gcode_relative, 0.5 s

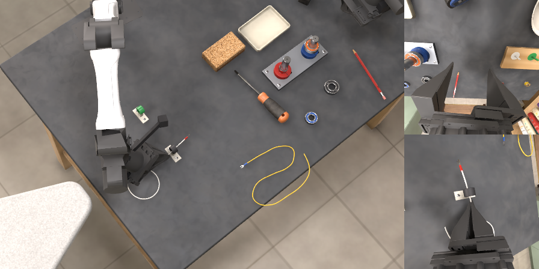R 502 -369 32, 29 53 -79, 91 11 41, 0. L 397 296 106, -1 0 -100, 2 100 0, 75. Camera 966 -683 1693, -26 24 -93, 52 85 7

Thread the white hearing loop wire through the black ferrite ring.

T1 G91 G1 X-0.4 Y0.2 Z-0.1 A-0.1 B-0.2 C-0.1 S30.0
T2 G91 G1 X0.0 Y-0.1 Z0.0
